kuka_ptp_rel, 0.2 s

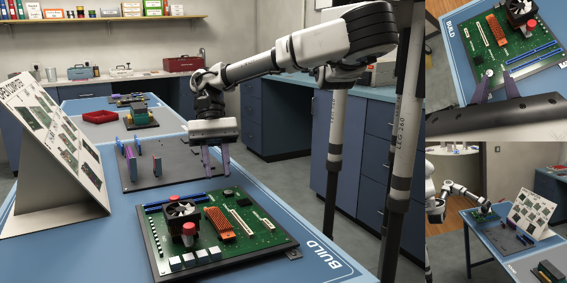R joints -70 107 100 123 107 100 -135, 654 208 58, 7 62 -78, 99 -11 0, 29. Torso joints 641. Base. Camera 805 848 335, -21 -93 -30, -97 23 -5

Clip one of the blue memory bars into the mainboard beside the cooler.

PTP_REL {A1 1.39, A2 0.83, A3 -0.61, A4 3.94, A5 4.37, A6 -4.50, A7 7.36}
GRIP(22.1)
